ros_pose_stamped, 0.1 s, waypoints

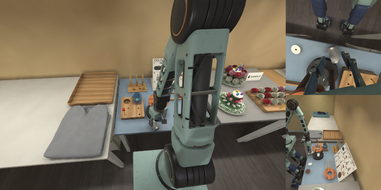R 309 15 92, 1 0 -100, -45 89 0, 63. Base. Camera -3 129 762, 64 -5 -76, -8 -100 0
pose: {position: {x: 0.3092, y: 0.0150, z: 0.0921}, orientation: {x: -0.230, y: 0.973, z: 0.001, w: 0.003}}
gripper: {position: 0.0627}
base: {forward: 0.0000, left: 0.0000, turn_left: 0.000}

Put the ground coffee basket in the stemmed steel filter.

pose: {position: {x: 0.3082, y: 0.0151, z: 0.0666}, orientation: {x: -0.230, y: 0.973, z: 0.001, w: 0.002}}
base: {forward: -0.0006, left: -0.0004, turn_left: 0.001}
